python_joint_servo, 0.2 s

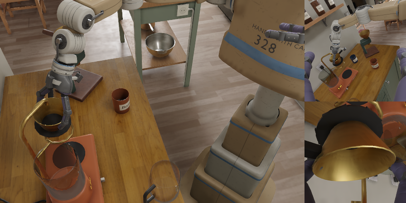R joints 96 45 -97 50 -57 2 6, 622 -474 254, 56 1 -83, -2 100 0, 80, tips 0 -51 146, 0 46 147. L joints 156 34 -146 135 34 4 -172, 278 -14 562, 8 -99 -15, -93 -2 -37, 126, tips 0 75 146, 0 -74 147. Torso joints 681. Camera 845 75 897, -53 -40 -75, -61 79 0
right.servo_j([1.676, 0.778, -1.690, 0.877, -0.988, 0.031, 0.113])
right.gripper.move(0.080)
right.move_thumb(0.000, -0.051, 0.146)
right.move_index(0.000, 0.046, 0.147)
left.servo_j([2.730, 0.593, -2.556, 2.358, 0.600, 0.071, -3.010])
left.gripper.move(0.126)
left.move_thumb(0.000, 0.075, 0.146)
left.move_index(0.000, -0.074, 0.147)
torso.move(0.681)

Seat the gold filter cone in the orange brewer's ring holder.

right.servo_j([1.674, 0.758, -1.696, 0.827, -0.995, 0.065, 0.099])
right.gripper.move(0.066)
right.move_thumb(0.000, -0.037, 0.146)
right.move_index(0.000, 0.023, 0.144)
left.servo_j([2.729, 0.592, -2.556, 2.357, 0.600, 0.072, -3.011])
